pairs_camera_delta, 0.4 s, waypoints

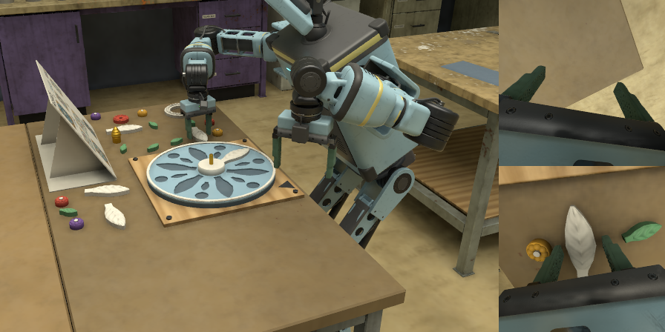R -172 -113 2002, -1 89 46, -86 23 -46, 62. L 119 2 1296, -1 89 45, 92 18 -34, 110. Base. Camera 835, 1 -89 -46

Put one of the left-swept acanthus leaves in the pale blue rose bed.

R: position x=+0 y=+0 z=+0 grip=-23 | L: position x=+0 y=+0 z=+0
